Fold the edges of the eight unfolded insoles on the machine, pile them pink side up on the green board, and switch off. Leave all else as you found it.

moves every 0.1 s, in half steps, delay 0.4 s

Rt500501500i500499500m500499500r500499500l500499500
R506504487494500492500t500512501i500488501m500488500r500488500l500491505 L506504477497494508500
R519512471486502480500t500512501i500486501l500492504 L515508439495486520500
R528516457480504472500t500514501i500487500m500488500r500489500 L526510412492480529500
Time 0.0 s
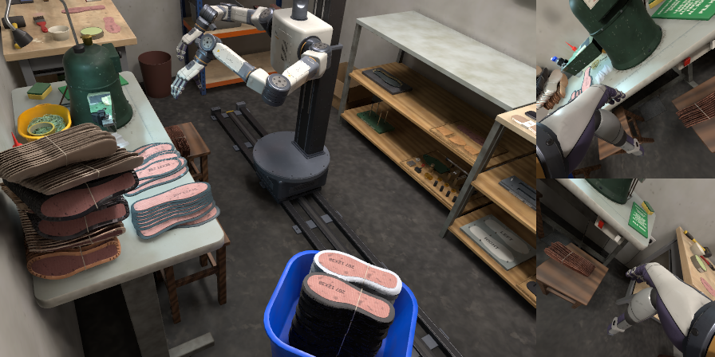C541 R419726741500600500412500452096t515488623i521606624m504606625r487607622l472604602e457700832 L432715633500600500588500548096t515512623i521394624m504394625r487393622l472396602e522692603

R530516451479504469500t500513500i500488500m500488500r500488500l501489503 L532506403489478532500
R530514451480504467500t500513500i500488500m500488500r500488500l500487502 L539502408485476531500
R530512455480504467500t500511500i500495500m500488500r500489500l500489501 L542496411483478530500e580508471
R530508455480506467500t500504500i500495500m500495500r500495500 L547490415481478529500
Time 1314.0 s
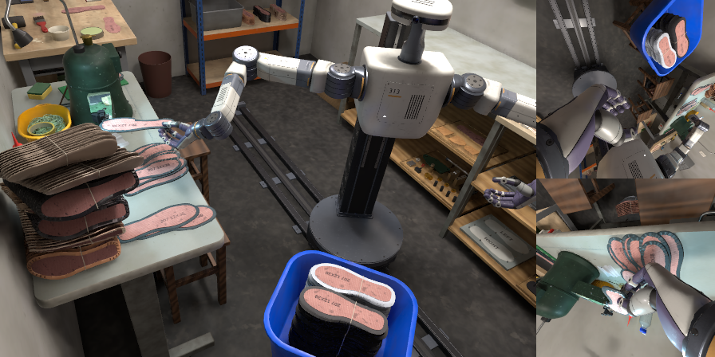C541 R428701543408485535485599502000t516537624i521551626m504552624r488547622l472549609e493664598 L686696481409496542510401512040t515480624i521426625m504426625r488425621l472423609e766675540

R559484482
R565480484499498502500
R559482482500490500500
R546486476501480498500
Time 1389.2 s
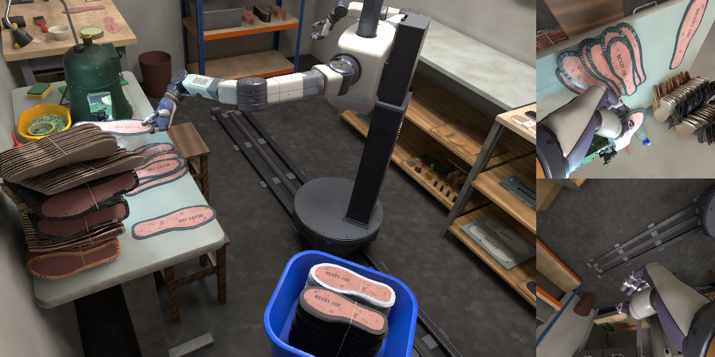C541 R577705802429531563523595479021t515529624i521565626m504565626r487566622l472567609e679667748 L412700543438490422497401515000t515465624i520450625m504452626r487453622l472451609e501662540

L505500510t500488496
L514500509500502500500
L520500503501502498500
L522500499500504500500
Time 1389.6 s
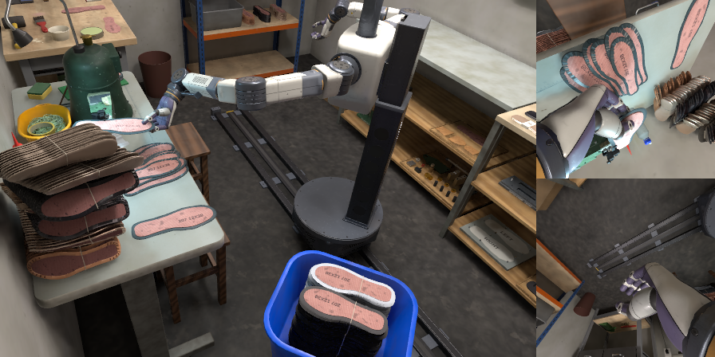C541 R577705802429531563523595479021t515529624i521565626m504565626r487566622l472567609e679667748 L411700545438490423497401515000t515466624i520450625m504452625r487453622l472451609e500662541

L522502497500504500500
L520500498500506500500
L520500496500506500500
L520500496499506502500
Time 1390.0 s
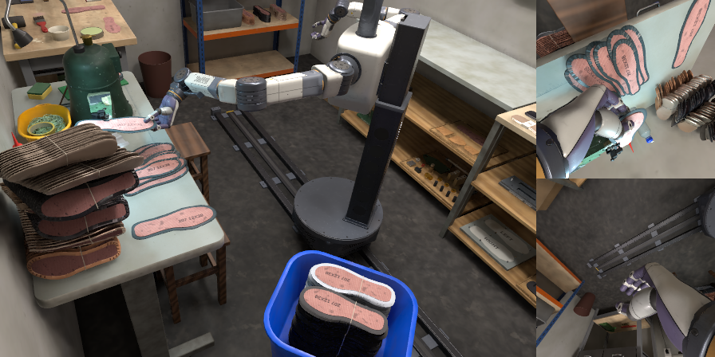C541 R577705802429531563523595479021t515529624i521565626m504565626r487566622l472567609e679667748 L414700546436490424498401515000t515465624i520450625m504452626r487453622l472451609e502662538

L522500493500506500500
L520500492500508500500
L519500488500510500500
L518500485500510500500
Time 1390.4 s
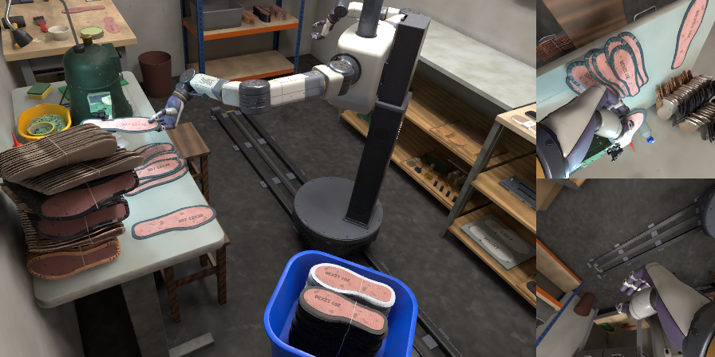C541 R577705802429531563523595479021t515529624i521565626m504565626r487566622l472567609e679667748 L417700546433490427498401515000t515465624i520450625m504452626r487453622l472451609e505662534

L519500481500512500500
L519500475500512500500
L521500465499518502500t503488496i500504498
L517500457500522500500
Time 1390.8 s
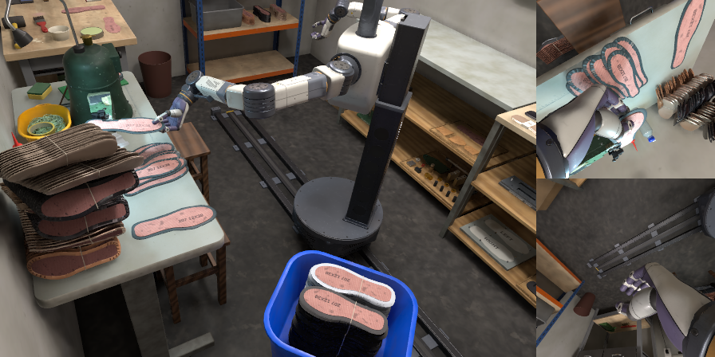C541 R577705802429531563523595479021t515529624i521565626m504565626r487566622l472567609e679667748 L421700544429490430499401515000t515465624i520450625m504452626r487453622l472451609e508662530

L511500451500528500500
L505502444500530500500
L501500443500532500500
L499500442498530499500
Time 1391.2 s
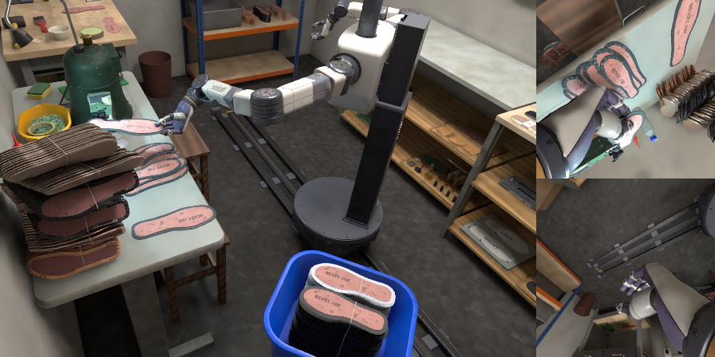C541 R577705802429531563523595479021t515529624i521565626m504565626r487566622l472567609e679667748 L424700539422489439501401515000t514465624i520450625m504452626r487453622l472451609e518663519

L494500445500530500500
L490502444500532500500
L484500443500534500500
L484500443500532500500
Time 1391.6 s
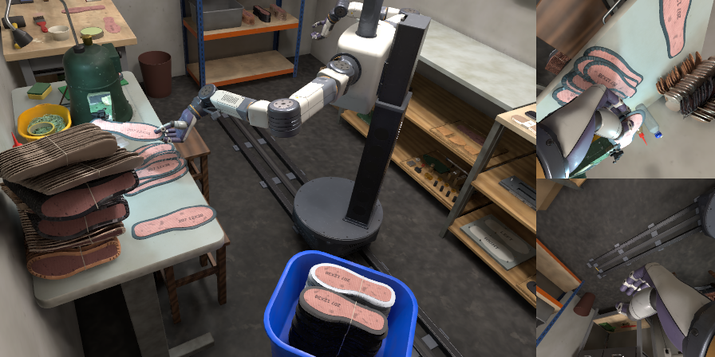C541 R577705802429531563523595479021t515529624i521565626m504565626r487566622l472567609e679667748 L424701529411490456504401514000t514465624i521450625m504452626r487453622l472451609e532666509

L482500455500526500500
L487502466500520500500t503489496m501506496
L487500476500518500500
L488500475500516500500
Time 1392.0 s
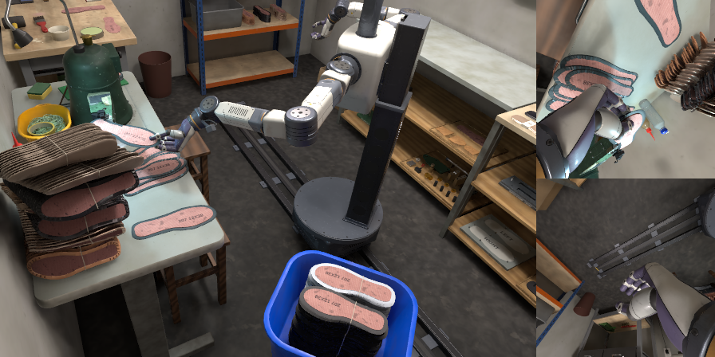C541 R577705802429531563523595479021t515529624i521565626m504565626r487566622l472567609e679667748 L422701520404490474507401514000t514465624i521450625m504452626r487453622l472451609e540667504

L485500476500516500500
L485500476500516500500
L484500480500516500500
L486500480500514500500
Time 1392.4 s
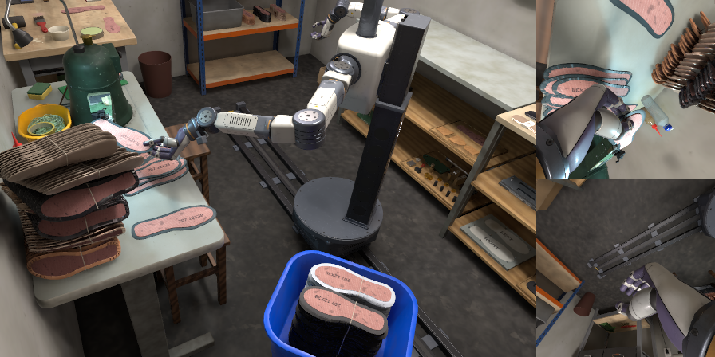C541 R577705802429531563523595479021t515529624i521565626m504565626r487566622l472567609e679667748 L419701513401490489509401512000t515465624i521450625m505452625r487453622l472451609e545667503

L487500483500512500500
L490500486500510500500
L491500488500508500500
L491500490500508500500
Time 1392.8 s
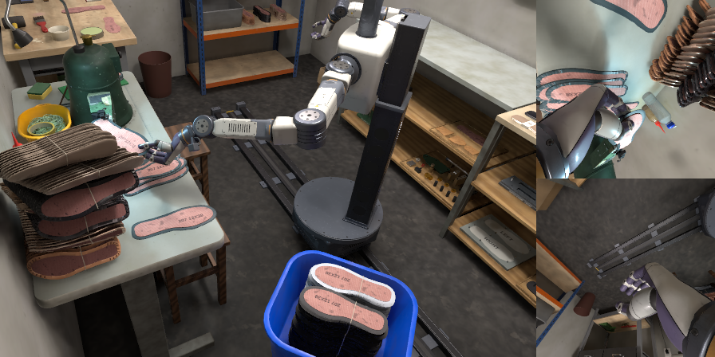C541 R577705802429531563523595479021t515529624i521565626m504565626r487566622l472567609e679667748 L416700509401490501510401511000t515466623i521450625m505452625r487453622l472451609e545667503

L491500490500508500500t503488497
L491500490500508500500
L491500490500508500500
L491500490500508500500
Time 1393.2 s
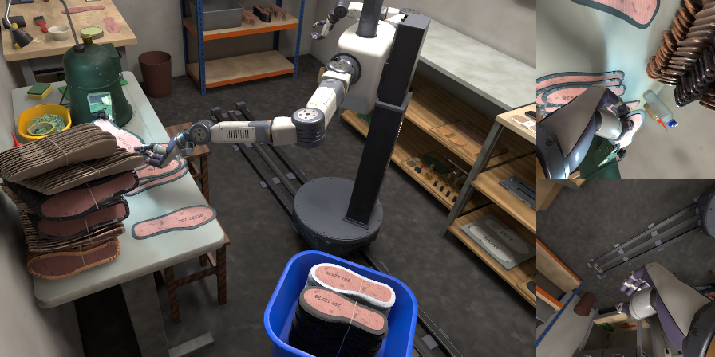C541 R577705802429531563523595479021t515529624i521565626m504565626r487566622l472567609e679667748 L414701506401490508511401510000t515465623i521450625m505452625r487453622l472451609e544666503

L491500490500508500500
L489500488500510500500
L489502488500510500500
L489500490500510500500
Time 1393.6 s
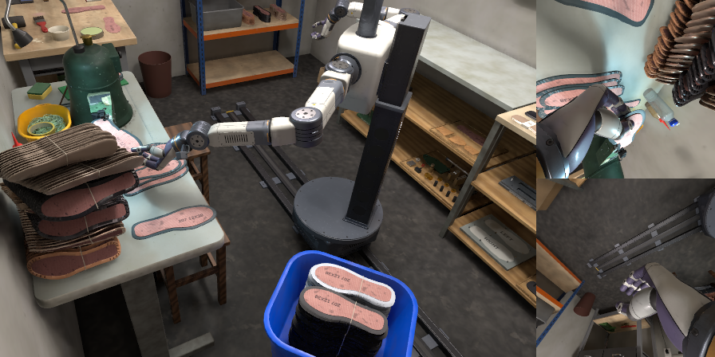C541 R577705802429531563523595479021t515529624i521565626m504565626r487566622l472567609e679667748 L412700504401490513512401510000t515465624i521449625m505452625r487453622l472451609e542666504

L489502490500510500500
L489500490500510500500
L491500488500510500500
L493500491500510500500
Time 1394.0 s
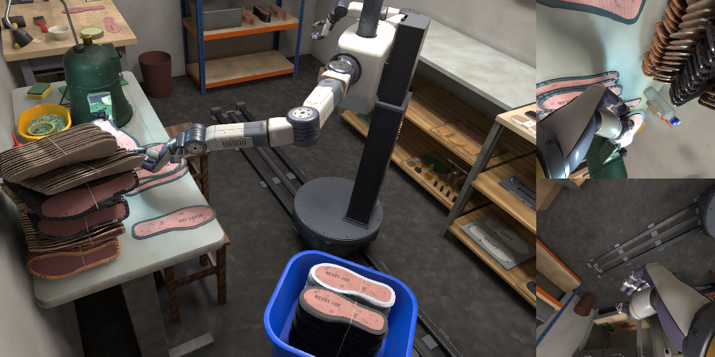C541 R577705802429531563523595479021t515529624i521565626m504565626r487566622l472567609e679667748 L410701502402490520512401509000t515465624i521449625m505452625r487453622l472451609e539667505

L493500491500510500500
L491500490500510500500
L487502489500512500500
L485500488500514500500
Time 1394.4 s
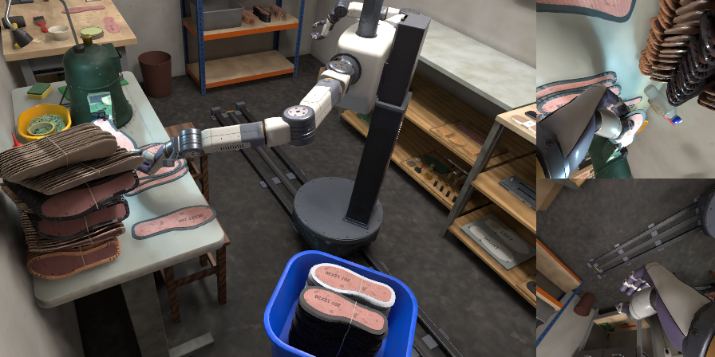C541 R577705802429531563523595479021t515529624i521565626m504565626r487566622l472567609e679667748 L408701501404490526513401508000t515465624i521449625m505452625r487453622l472451609e536667506

L484500490500514500500
L486500491500512500500
L488500492500510500500
L489498494500510500500e464498525
